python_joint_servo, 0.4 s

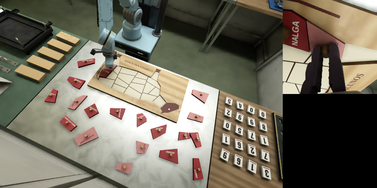R joints 14 28 26 119 -30 42 -106, 487 45 40, 1 1 -100, -87 -49 -1, 10. Torso joints 415. Base. Camera 960 373 697, -48 -10 -87, -38 92 10
arm.servo_j([0.252, 0.485, 0.452, 2.083, -0.528, 0.738, -1.849])
arm.gripper.move(0.010)
torso.move(0.415)
base.move(0.000, 0.000, 0.000)

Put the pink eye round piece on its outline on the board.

arm.servo_j([0.251, 0.487, 0.450, 2.083, -0.529, 0.735, -1.847])
arm.gripper.move(0.021)
